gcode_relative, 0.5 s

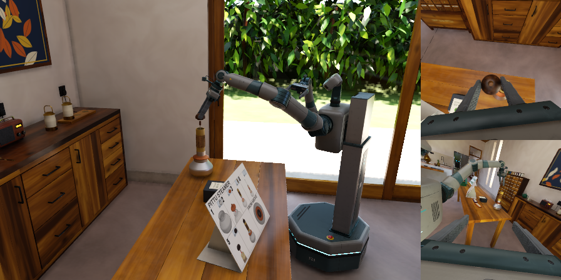R 433 -166 375, 5 96 -26, 99 -2 12, 128. L 582 782 397, 37 35 -86, 69 -73 0, 57. Base. Camera -562 2186 890, 57 -75 -34, -80 -60 -1

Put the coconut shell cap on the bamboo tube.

T1 G91 G1 X0.2 Y-0.4 Z-0.1
T2 G91 G1 X21.1 Y-25.0 Z-19.9 A0.1 B0.1 C-0.4 S46.9
